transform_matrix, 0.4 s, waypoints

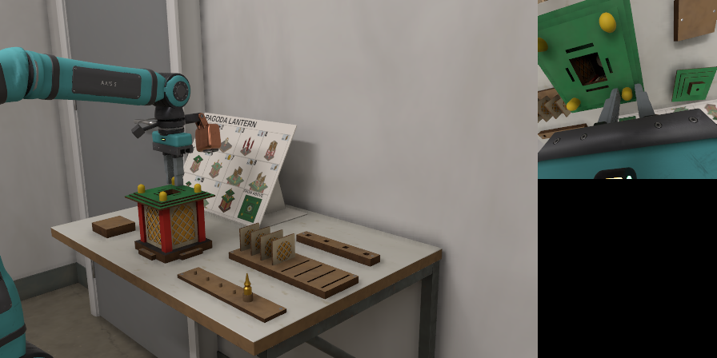R 490 169 157, 0 0 -100, -22 97 0, 27. Camera 22 -1142 502, 48 84 -25, 87 -50 -2
matrix: -0.975 -0.222 0.000 0.490 -0.222 0.975 -0.002 0.169 0.000 -0.002 -1.000 0.157; gripper: 0.027

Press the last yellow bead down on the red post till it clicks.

matrix: -0.975 -0.222 0.000 0.491 -0.222 0.975 -0.002 0.169 0.000 -0.002 -1.000 0.172
